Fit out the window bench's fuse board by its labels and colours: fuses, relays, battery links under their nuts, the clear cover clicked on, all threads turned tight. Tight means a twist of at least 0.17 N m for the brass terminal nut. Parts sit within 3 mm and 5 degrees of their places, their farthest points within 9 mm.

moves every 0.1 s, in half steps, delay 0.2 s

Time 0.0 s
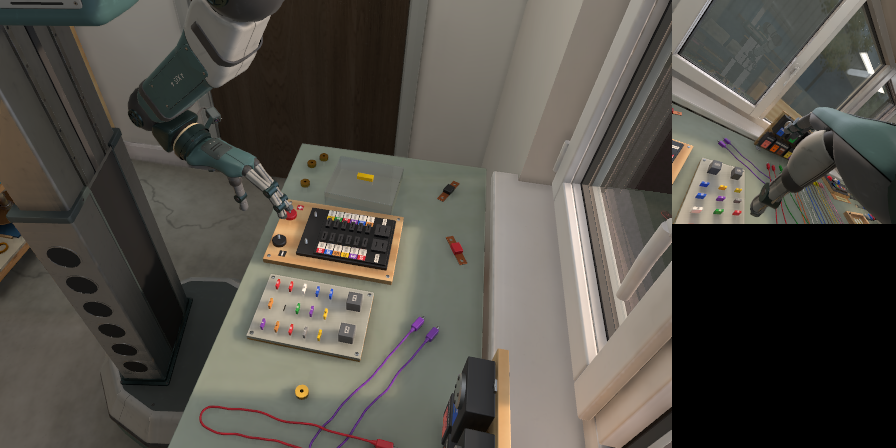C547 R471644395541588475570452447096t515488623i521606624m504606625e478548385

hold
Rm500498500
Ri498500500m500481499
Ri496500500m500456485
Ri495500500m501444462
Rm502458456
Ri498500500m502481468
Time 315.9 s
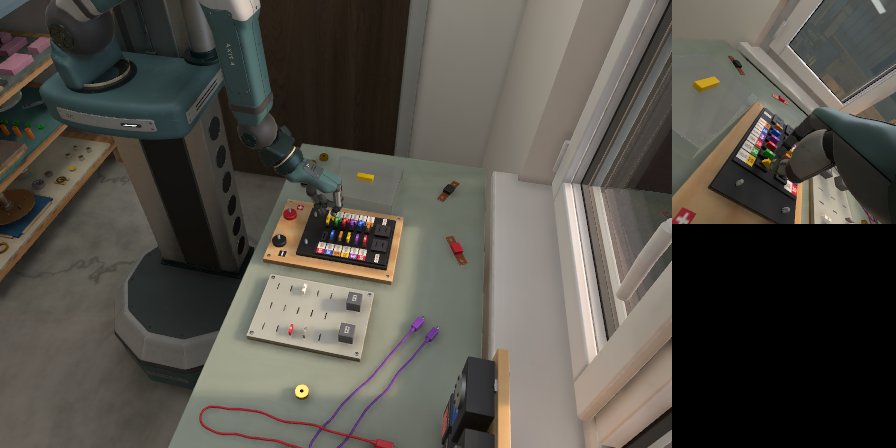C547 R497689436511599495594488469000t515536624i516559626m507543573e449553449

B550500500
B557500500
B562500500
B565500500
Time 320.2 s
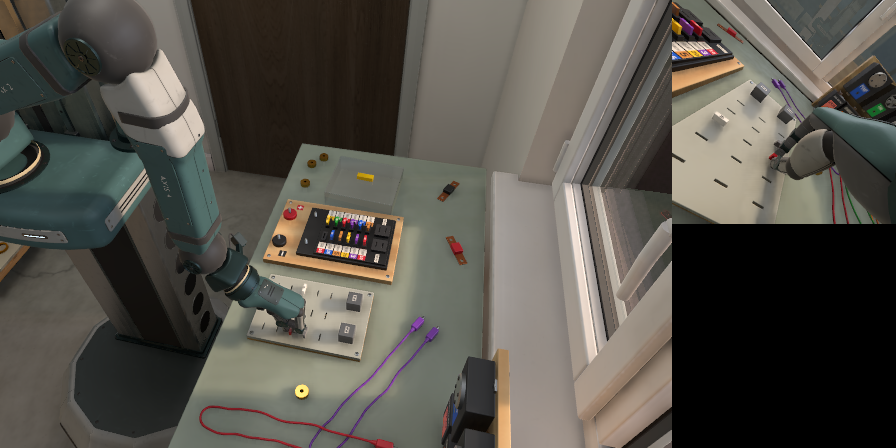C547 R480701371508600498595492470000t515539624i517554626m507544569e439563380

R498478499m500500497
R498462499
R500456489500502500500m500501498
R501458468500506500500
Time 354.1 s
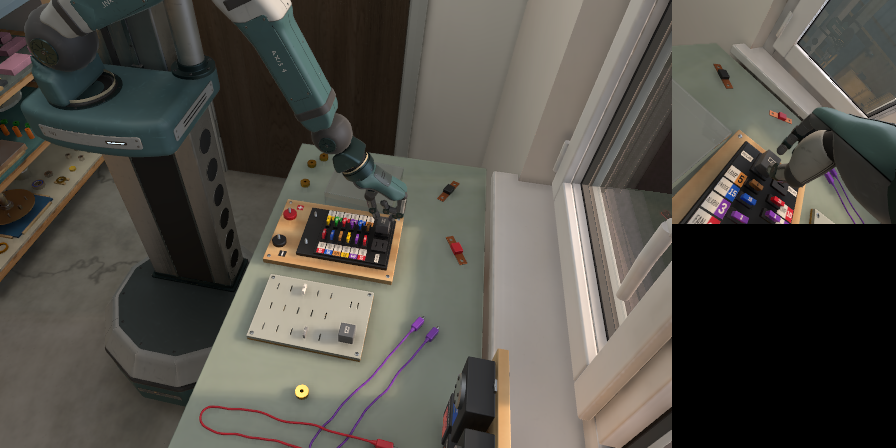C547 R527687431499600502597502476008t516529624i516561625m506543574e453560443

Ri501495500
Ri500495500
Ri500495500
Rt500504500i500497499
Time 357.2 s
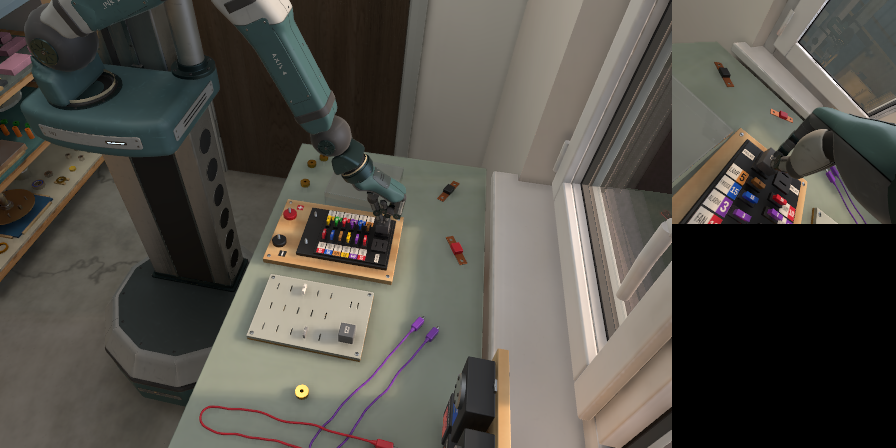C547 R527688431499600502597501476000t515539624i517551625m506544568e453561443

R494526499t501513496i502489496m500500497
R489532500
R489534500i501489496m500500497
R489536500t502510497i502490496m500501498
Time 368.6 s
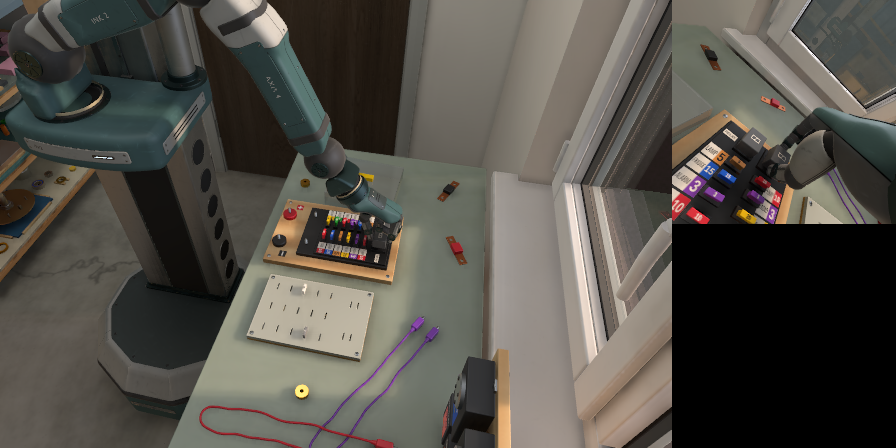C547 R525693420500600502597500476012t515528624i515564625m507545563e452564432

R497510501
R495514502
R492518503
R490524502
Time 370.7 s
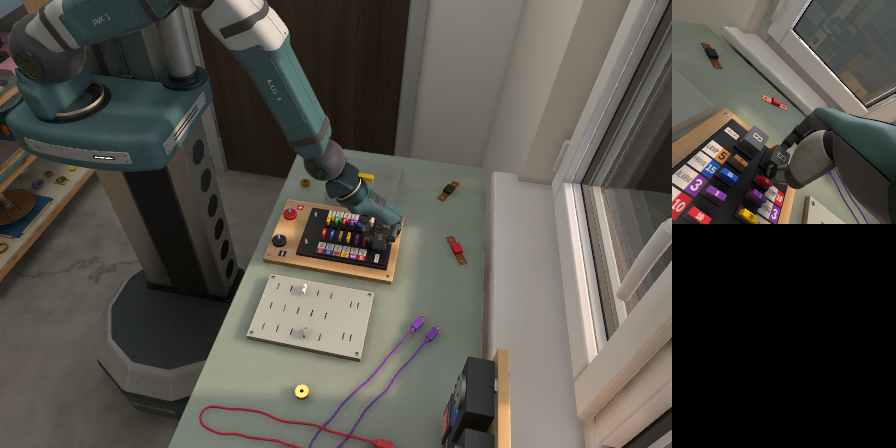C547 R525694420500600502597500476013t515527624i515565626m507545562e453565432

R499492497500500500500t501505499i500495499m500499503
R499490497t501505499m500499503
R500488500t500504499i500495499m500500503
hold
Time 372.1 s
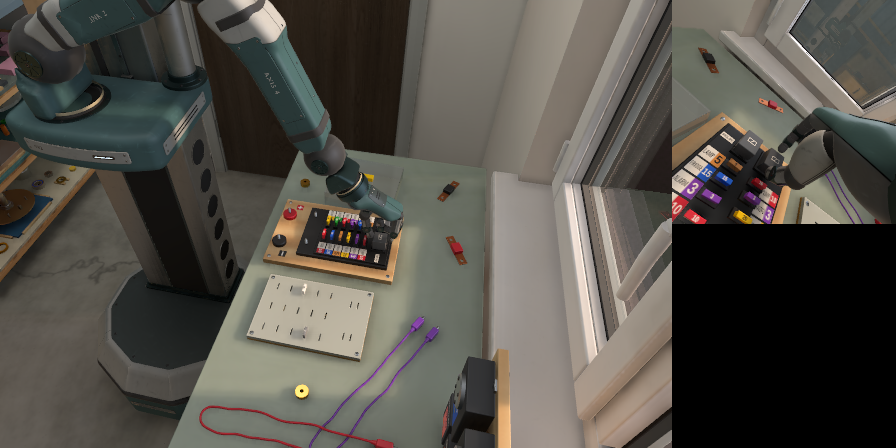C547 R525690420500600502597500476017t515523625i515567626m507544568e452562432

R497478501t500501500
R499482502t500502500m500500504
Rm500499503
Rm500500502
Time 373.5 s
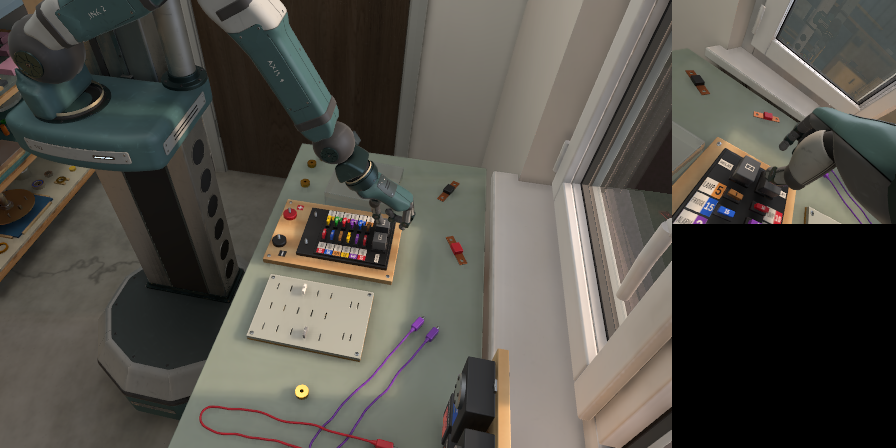C547 R531685424504599512593501464018t515523625i515570625m506543574e451561434

R549502532523524486500
R550502535522522484500
R550502535522520484500
R552502536522520484500
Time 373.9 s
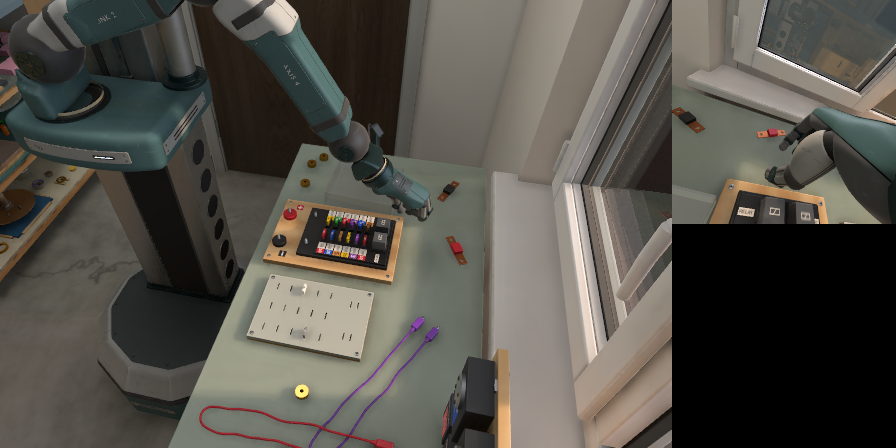C547 R542685431516595527585500448018t515523625i515570625m506543574e454566437

R550502535522518484500
R538504528517512486500
R524502519511508490500
R511500509
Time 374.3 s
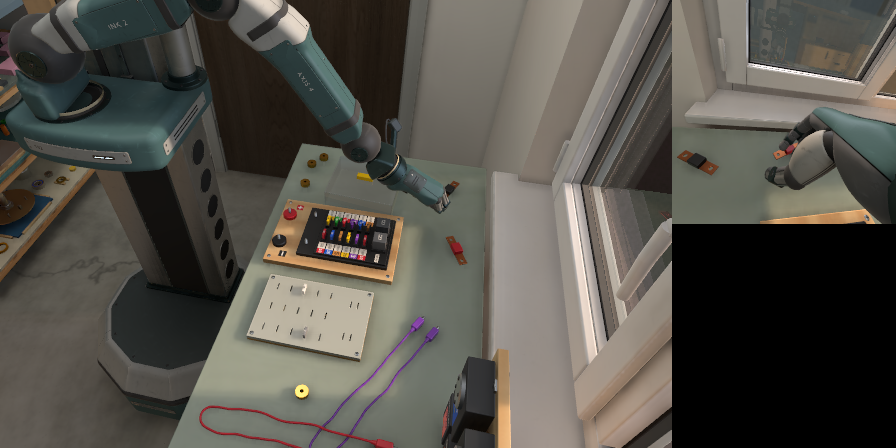C547 R554685439531587539577501436018t515523625i515570625m506543574e458573441

hold
hold
R500498500 B499500500
R500498500 B490500500
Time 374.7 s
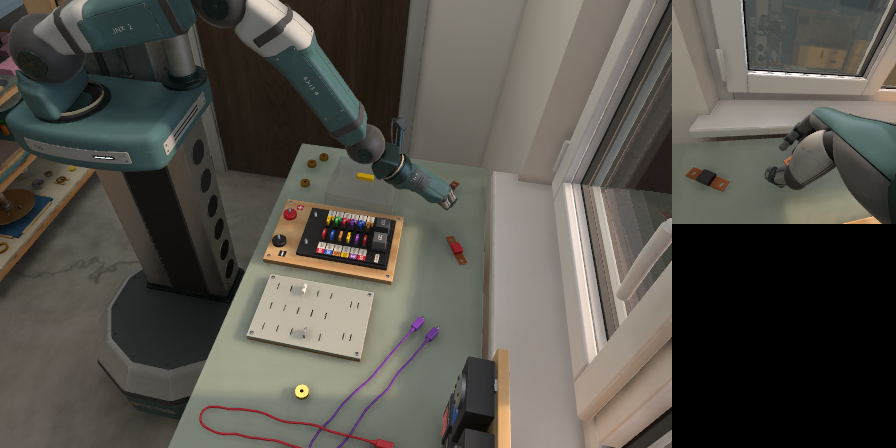C547 R558685442537583542575501434018t515523625i515570625m506543574e459576442

B476500500
B462500500
B458500500
B464500500
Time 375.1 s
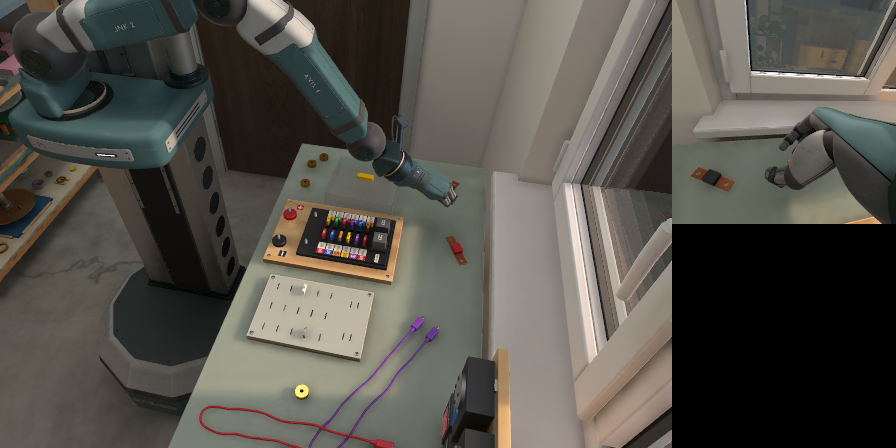C547 R559685446537583542575501434018t515523625i515570625m506543574e460576446

B480500500
hold
hold
hold
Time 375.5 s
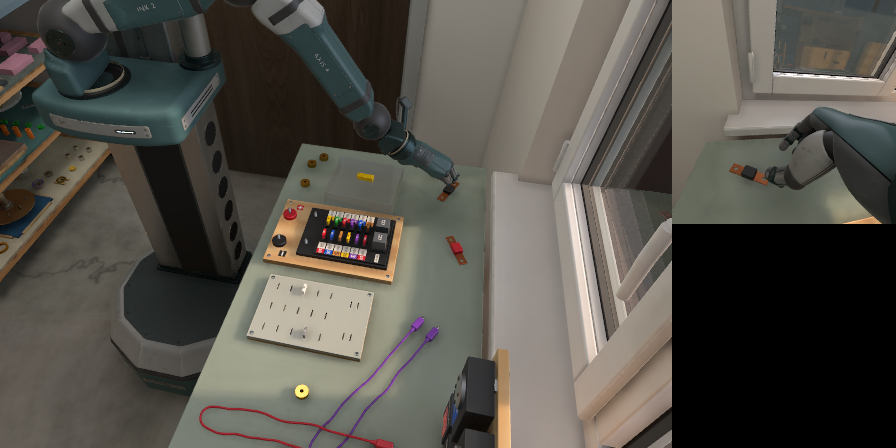C547 R562685461537583542575500434018t515523625i515570625m506543574e463576460

hold
hold
hold
R506510507500498500500
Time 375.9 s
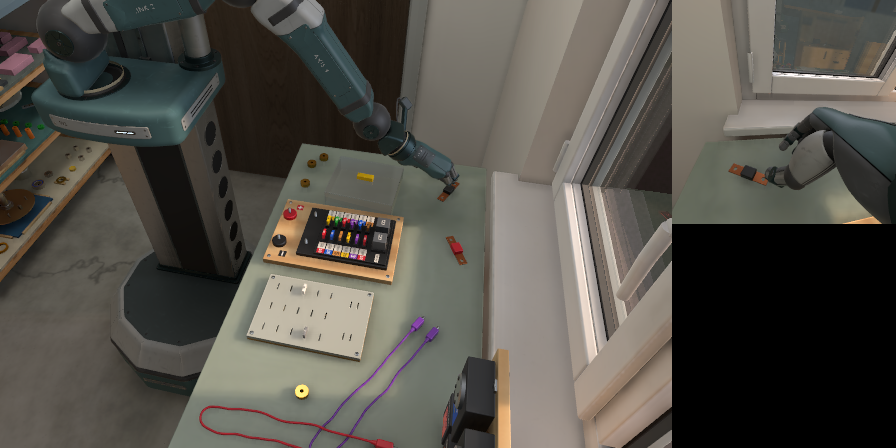C547 R562685460537583542575500434018t515523625i515570625m506543574e463576460

R515524520
R529544534500494500500
R537560545500492500500
R532566540500494500500
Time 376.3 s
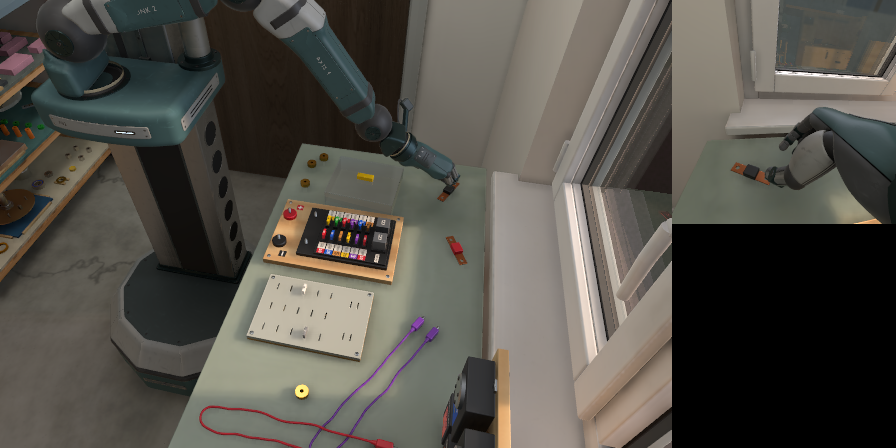C547 R563688462536583542576501434018t515523625i515570625m506543574e464579461

R523562528501496498500
R511546514
R503530503
hold
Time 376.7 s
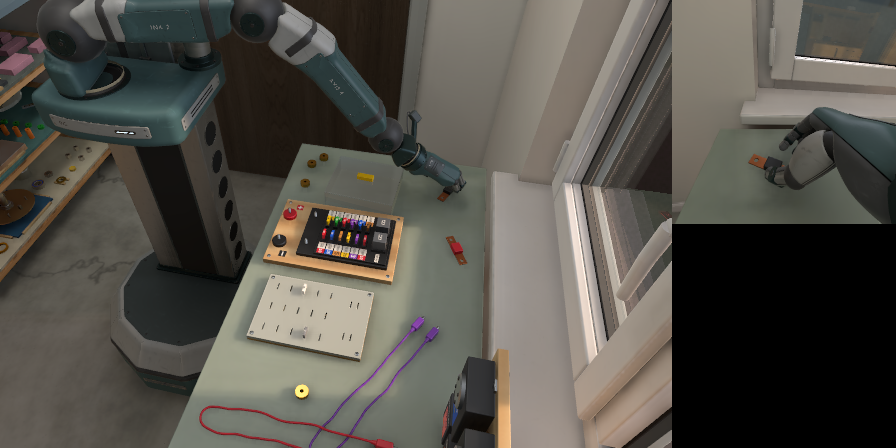C547 R570701470534583544578501438018t515523625i515570625m506543574e467595465

R498504499
hold
hold
Rt500505500i500496500
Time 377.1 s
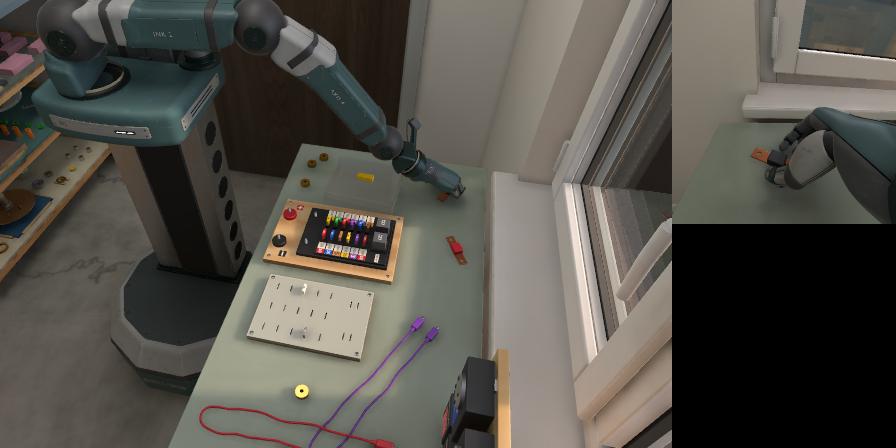C547 R570705471535583544578500438018t516524625i515570625m506543574e467599465

hold
Ri500496500
Rt499505500i500496500
Rt499505500i500496500
Rt499505500i500496500
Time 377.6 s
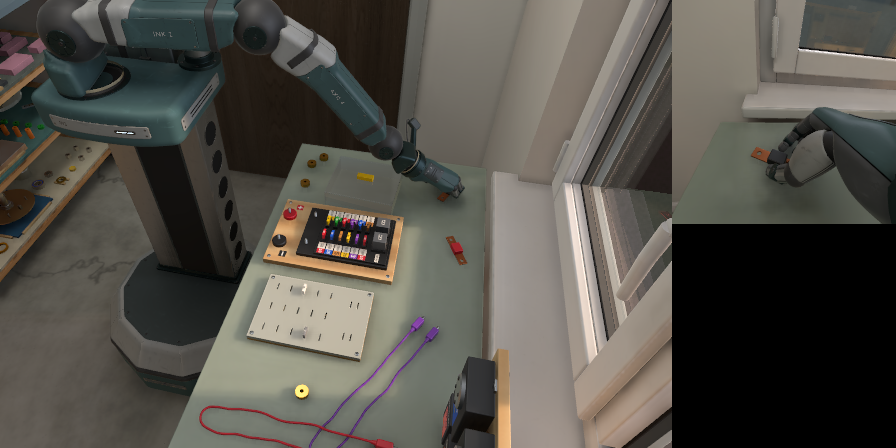C547 R570705471534583544578500438012t516527625i516567625m506543574e467599465

Rt499505500i500496500
Rt499502499i500499500
Rt499506498i500495499m500501498
Rm501500497
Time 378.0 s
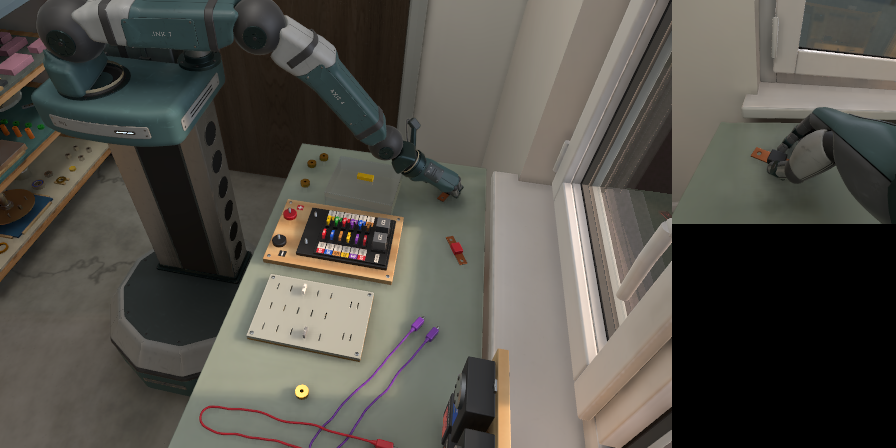C547 R570705471534583544578500438007t516531625i516564626m506543574e467599465

hold
Rm500500497
Rm500500497
hold
R500498500t500505499m500500498
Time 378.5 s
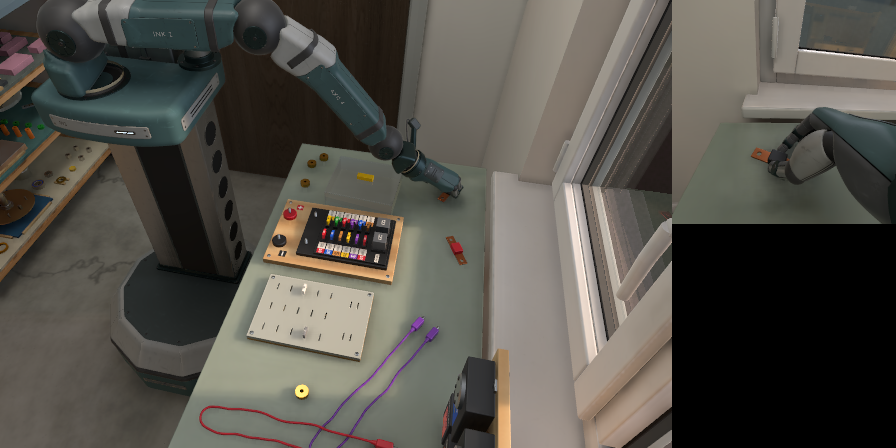C547 R570705471535583544578500438006t515532624i515563626m506544570e467599465

R500490500t500506498i501494498m500500498
R500478500m500501498
R500452500m500501498
R497428497
R483420479500504500500t501507498i501493498m500500498
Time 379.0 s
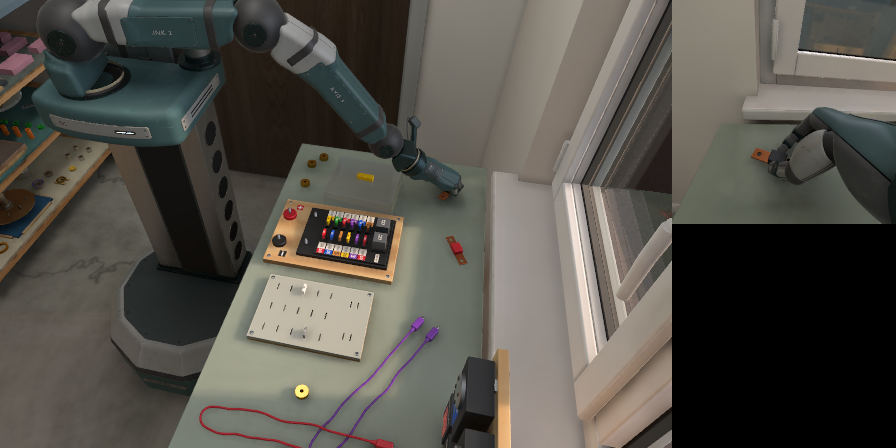C547 R570702471534583544578500438006t515532624i515563625m507544567e467595465

R466428459500508500500t501507499i501494499
R449456438500510500500
R437484424500514500500t501508498i501492498m500500499
R433498418500514500500t501509497i501490497m500500498
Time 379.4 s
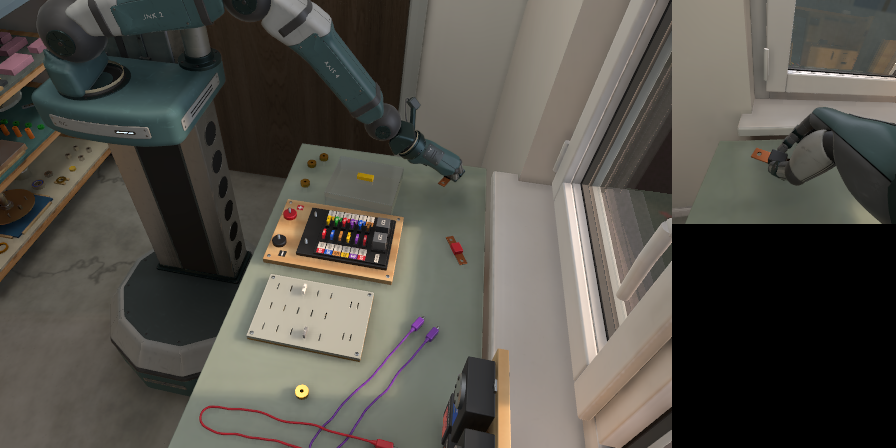C547 R567688466536583543577500436006t515532624i515563625m507544566e464581463

R430500415500516500500t501511497i501489497
R430500415500516500500t501512497i502488496
R431500413499516502500t501513496i502487495m500501499
R431502413499516502500i502487496
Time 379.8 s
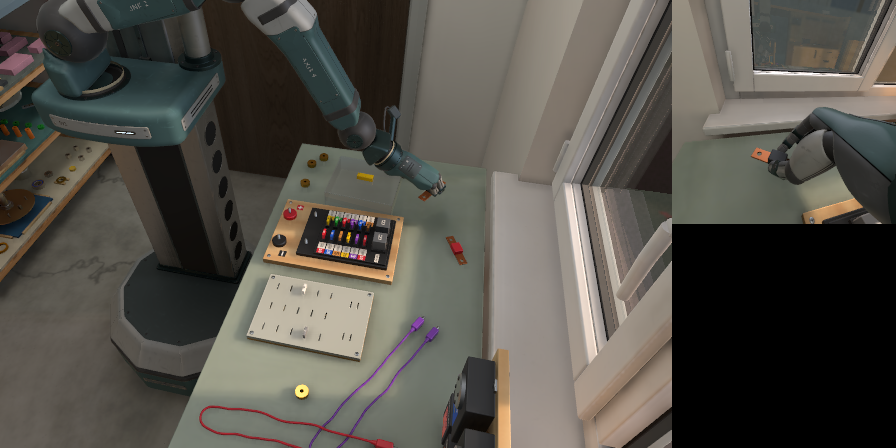C547 R553685449541582539570500428006t515533624i515563625m507544564e460571455

R431500413500518500500
R430500415500518500500
R431500413500518500500
R431500413499520502500t501510497i502488497
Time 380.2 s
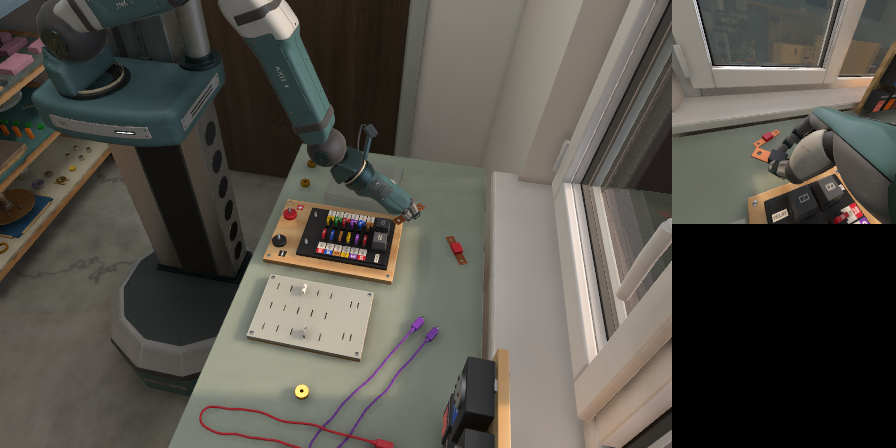C547 R538686431545582534560500420006t516533624i515563625m507545563e456566445

R431500413500520500500t501509498i502490497
R430500415500520500500t501508498i501491497
R428500414499520502500t501507498i501492497
R429500412499520502500t501507498i501494498
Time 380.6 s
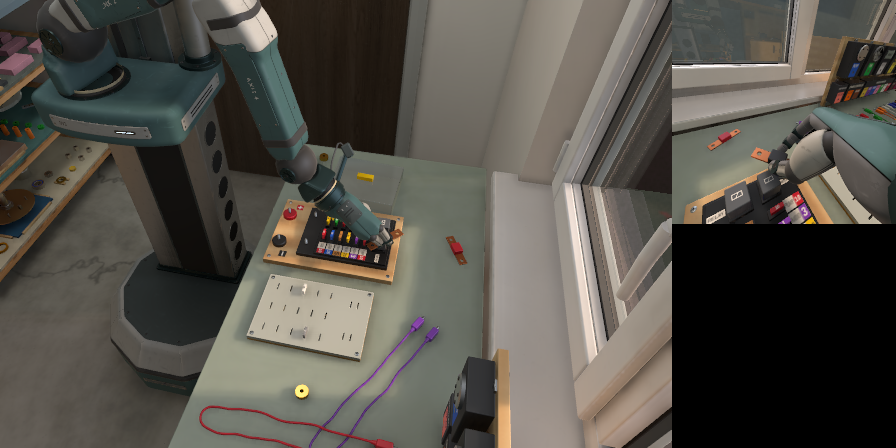C547 R524685412550582527548500412006t516533624i515563626m507545563e451563436

R429500412500522500500m500499501
R431500413500522500500t501506499i501494499
R430500415500522500500
R428500414500522500500t501507498i501493498m500500501
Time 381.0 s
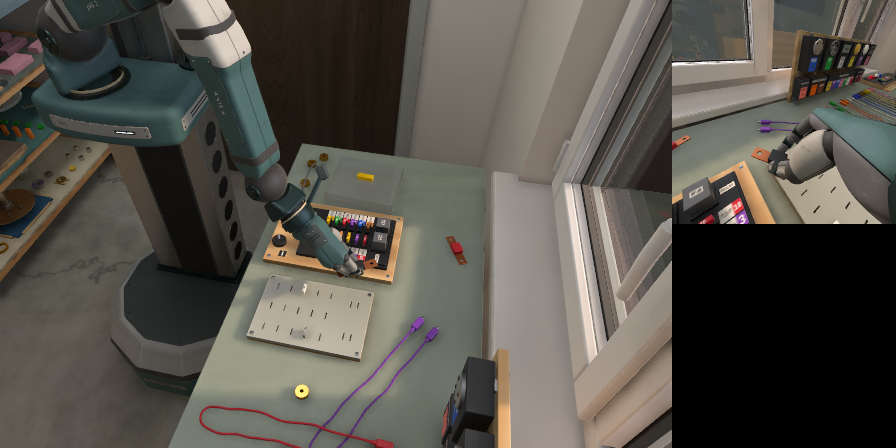C547 R509686394553582519534500406007t516532624i516563625m507545563e444561426

R429500412499522502500
R429500412499522502500t501506498
R428500414500522500500t501507498i501492498
R428498414500522500500t500507498i500493498
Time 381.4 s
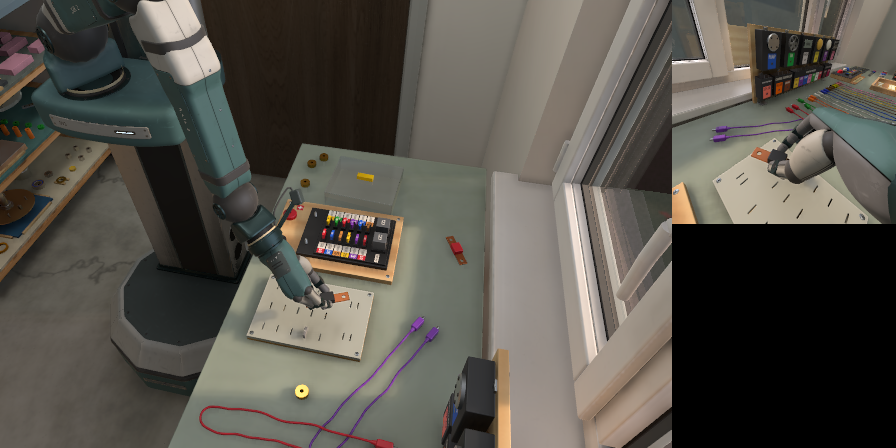C547 R494686376555583511518500402006t516532625i516563625m507544564e437560417

R428498414500520500500t500506499i500494499
R428500414497520501500i501494499
R428500414497520501500t500507498i501492498
R428500414500520500500i501493498
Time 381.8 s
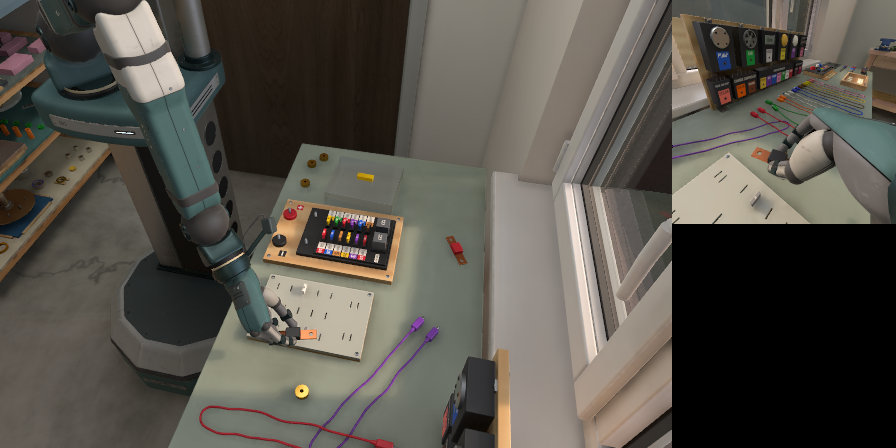C547 R480685358556583502502501400006t516532624i515563625m507545564e428561408

R428498414500520500500t501508498i502492498
R435498424500518500500t501510497i501490497m500500499
R442500433500514500500t501508498i501492498
R454500445500512500500t501507498i501493498
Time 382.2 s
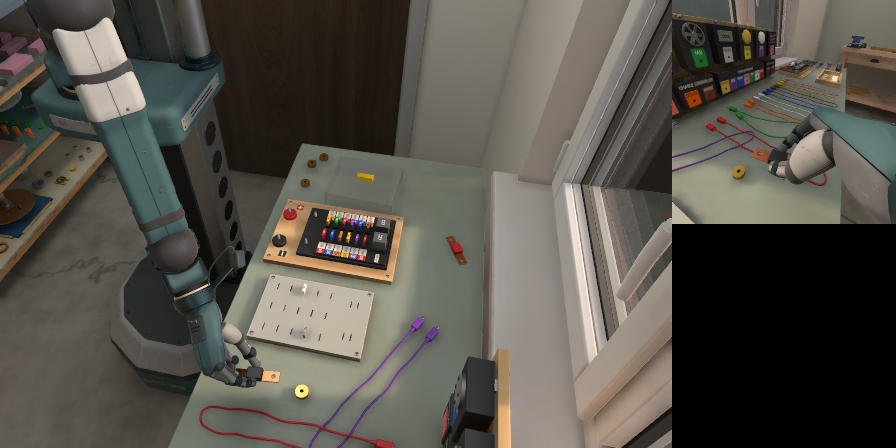C547 R465685339556583493488500401006t516532624i515563625m507545564e419563401

R464500458500508500500t501506498i501494498
R477498477m500500501
R491498492498502499500
hold
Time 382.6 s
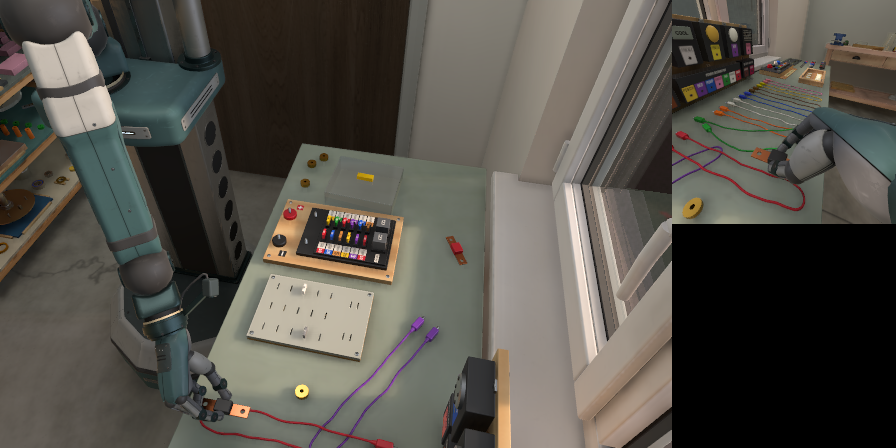C547 R456686327555583489479501402006t516532624i515563625m507545563e414565397

hold
hold
B495500500
B486500500
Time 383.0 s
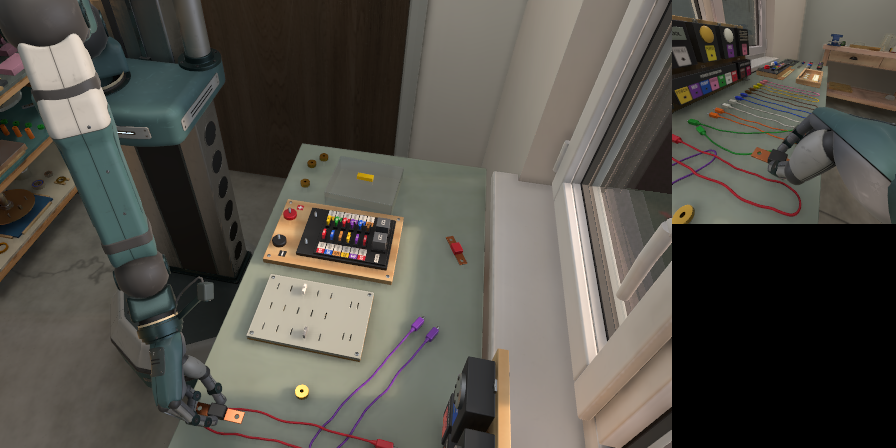C547 R454685326555582487478500403006t516532624i515563625m507544564e413565397

B476500500
B467500500
B458500500
B450500500
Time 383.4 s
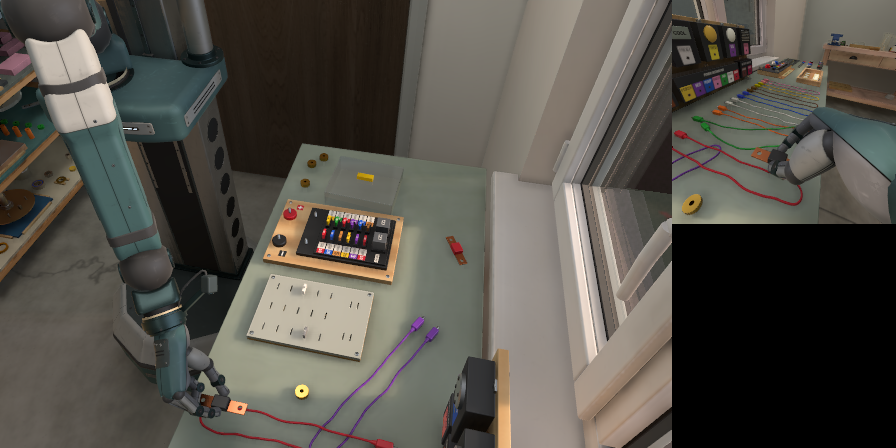C547 R456685333555582487478500402006t516532624i515563625m507544564e415565406

R499498502 B444500500
B439500500
B434500500
B431500500
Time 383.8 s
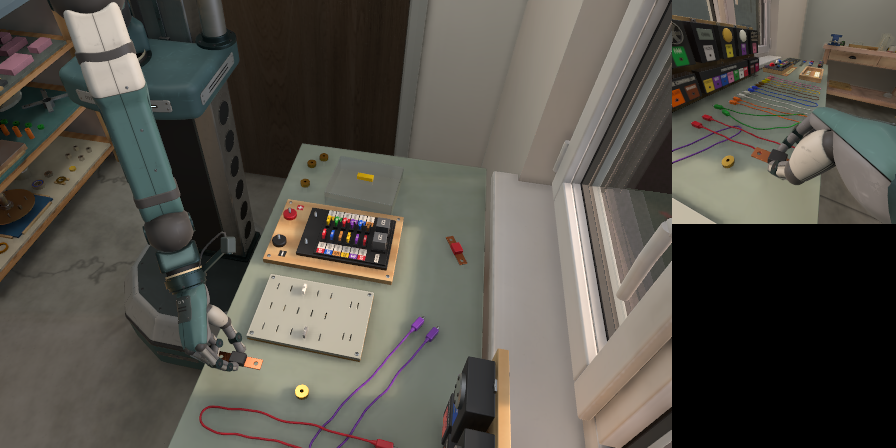C547 R461685355555582487478500402006t516532624i515563625m507544564e420565429

B431500499
B431500499
B433500500
B436500500
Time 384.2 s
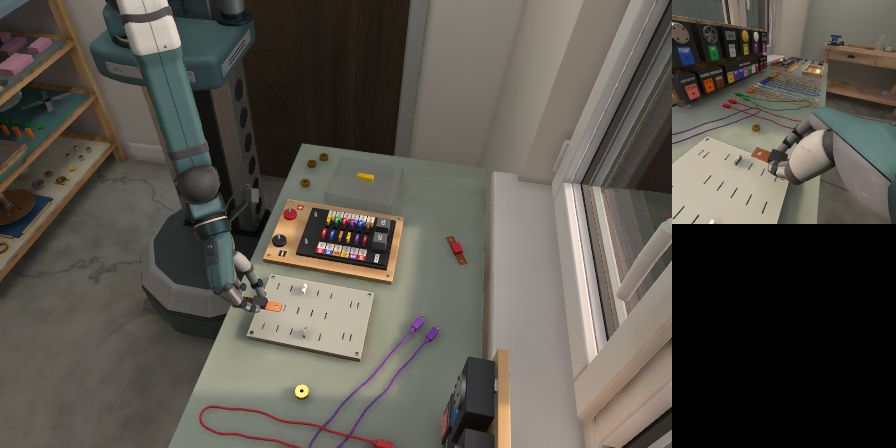C547 R466685380555582487478500403006t516532624i515563625m507544564e425565450

B441500500
B447500500
B454500500
B462500500
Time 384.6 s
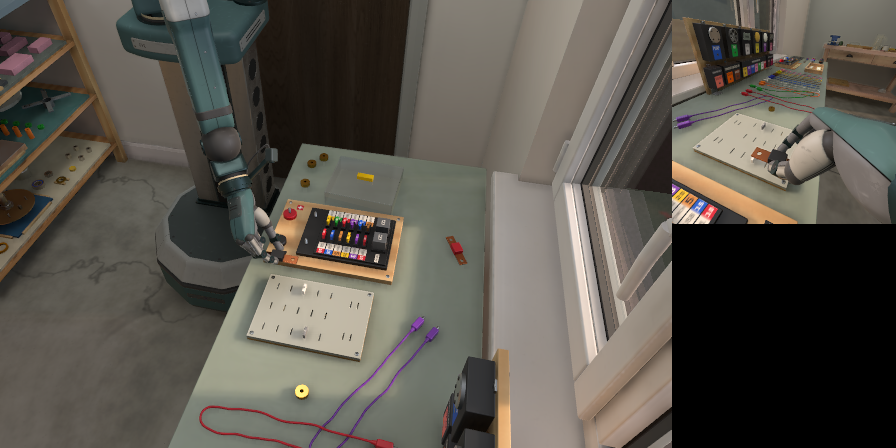C547 R472685407555582487478500403006t516532624i515563625m507544564e431565477

B471500500
B481500500
B491500500
hold
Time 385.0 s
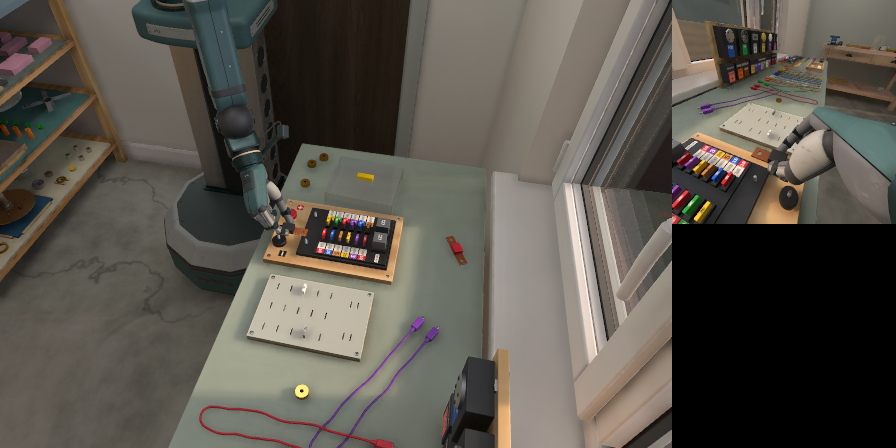C547 R476685423555582487478500403006t516532624i515563625m507544564e435565494

hold
hold
hold
R500508500
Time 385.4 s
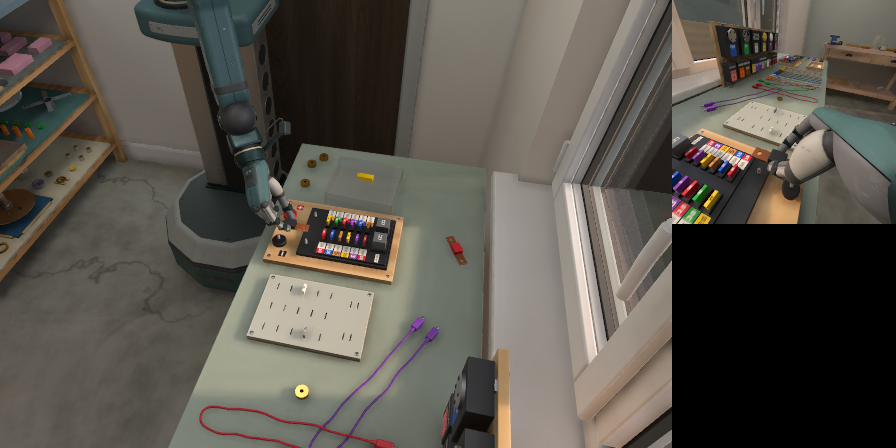C547 R476685425555582487478500403006t516532624i515563625m507544564e435565496

R499520502
R499532502
R501538503503500499500
R501532503
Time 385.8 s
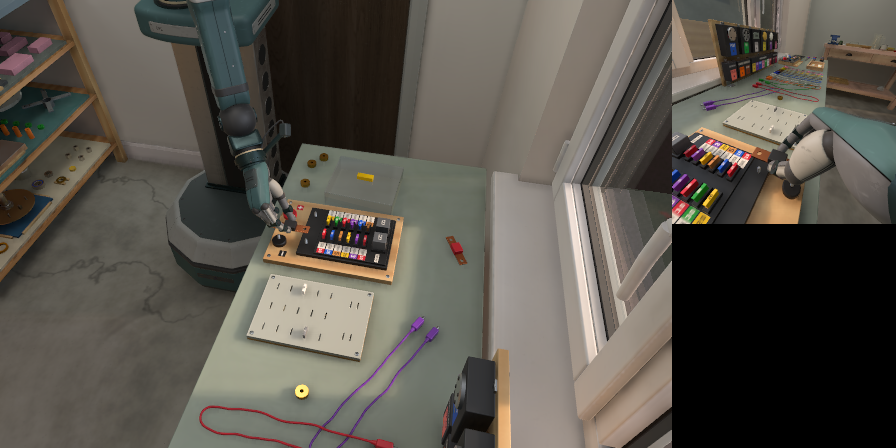C547 R476687426555582487478500403006t516532624i515563625m507544564e435566495

R500520500
R498510499t500506499m500500501
R498502499
hold
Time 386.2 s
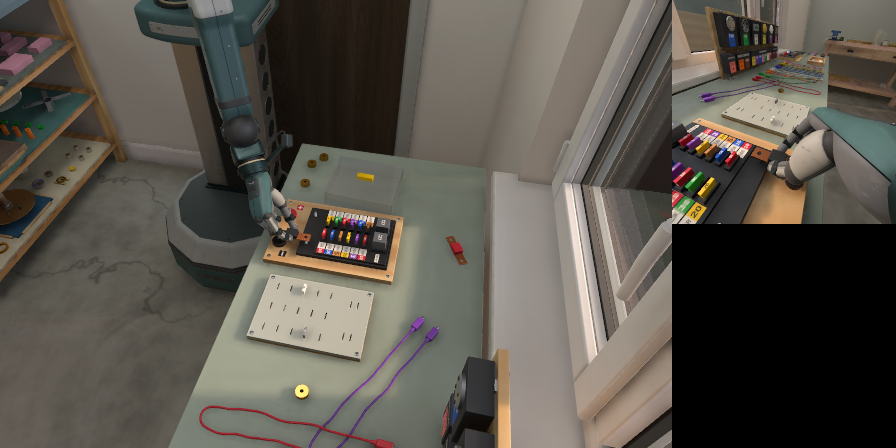C547 R477694426555582488477501403006t516532624i515563625m507544564e436572494

hold
R499502502
R499506502501498503500
R500508500
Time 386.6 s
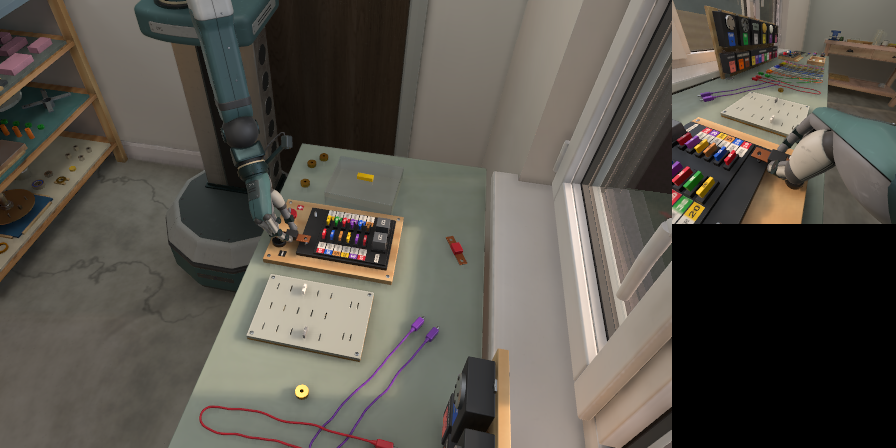C547 R476694426555582488477501403006t516532625i515563625m507544565e436572493

R500508500
hold
hold
hold
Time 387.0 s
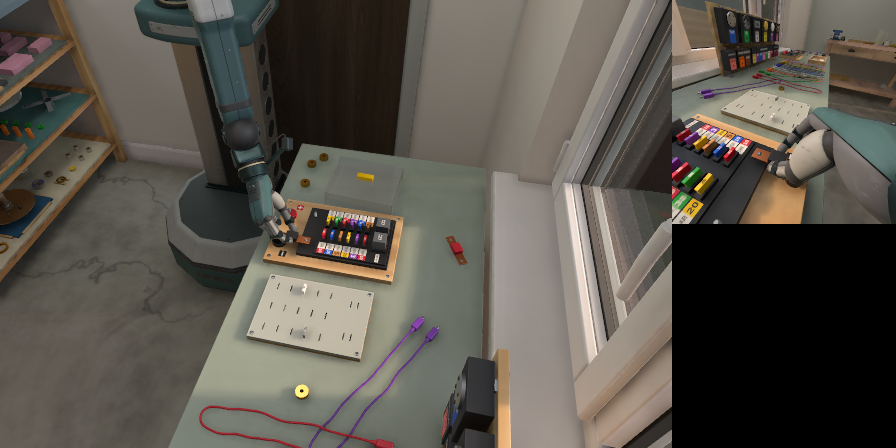C547 R476696426554583489478501402006t516532625i515563625m507544565e437573493

R500504500
R500510500
R500512500
R500512500
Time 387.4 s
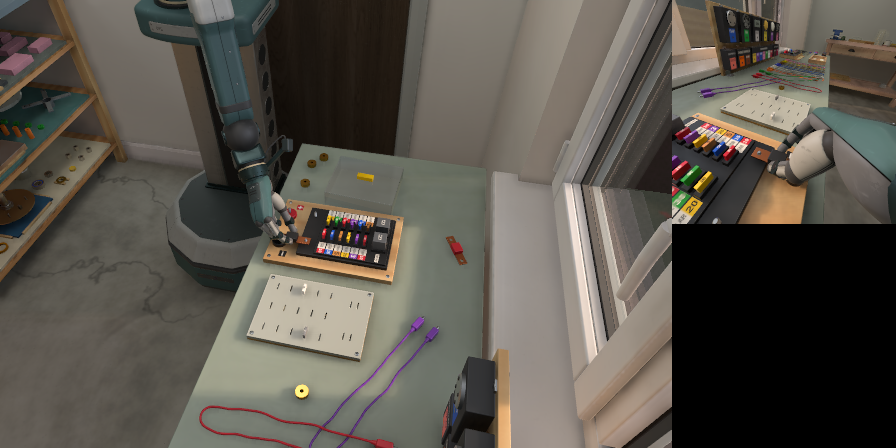C547 R476697426554583489478501402006t516532625i515563625m507544565e437574493

hold
hold
hold
Rt500505499i500495499
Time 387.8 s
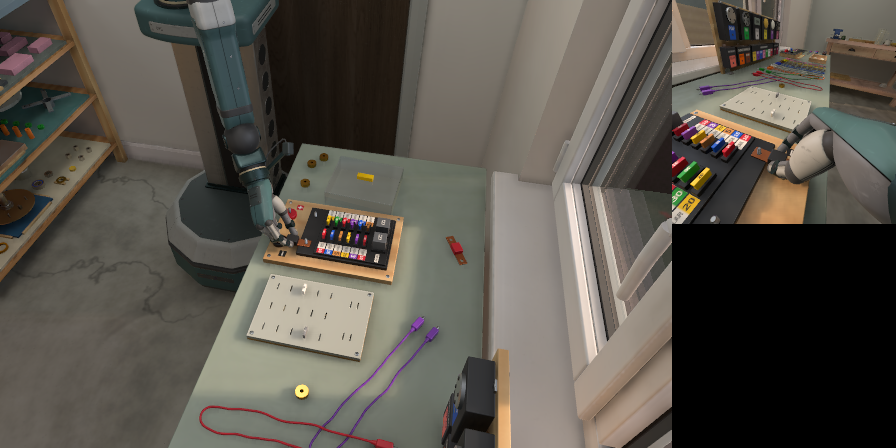C547 R476699426554583489478501402007t516532625i515563625m507544565e437576492

Rt500502500i500498500
Rt500499500i500501500
Rt500497500i500503500
Rt500497500i500503500
hold
Rt500497500i500500499m500500502
Ri500499500
Ri500501500m500498505
Ri500501501
